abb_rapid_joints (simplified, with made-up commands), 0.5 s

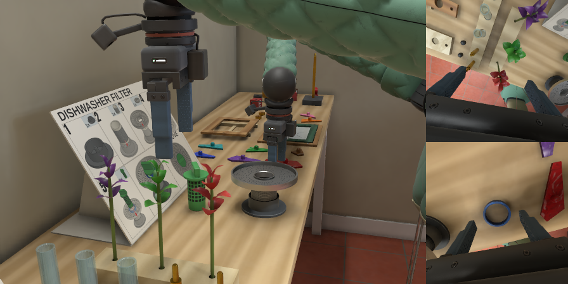R joints 118 36 -111 132 -76 73 -76, 533 -52 50, 0 0 -100, -26 -97 0, 80. L joints 143 66 -123 104 113 -101 34, 670 484 280, 0 0 -100, 0 -100 0, 110. Torso joints 448. Camera 532 1015 440, 15 -94 -30, -99 -15 -2
T_ROB_R: MoveAbsJ [117.9,36.2,-110.9,131.6,-75.9,72.8,-75.7], v10, fine, tool0;
T_ROB_R: g_MoveTo 79.5;
T_ROB_L: MoveAbsJ [142.9,66.0,-123.3,103.6,112.6,-100.9,33.8], v10, fine, tool0;
T_ROB_L: g_MoveTo 110.0;
Set_torso [448.4];

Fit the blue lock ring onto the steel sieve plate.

T_ROB_R: MoveAbsJ [116.5,35.8,-111.7,131.8,-77.9,72.0,-74.9], v40, fine, tool0;
T_ROB_L: MoveAbsJ [142.9,66.0,-123.3,103.6,112.7,-100.9,33.8], v10, fine, tool0;
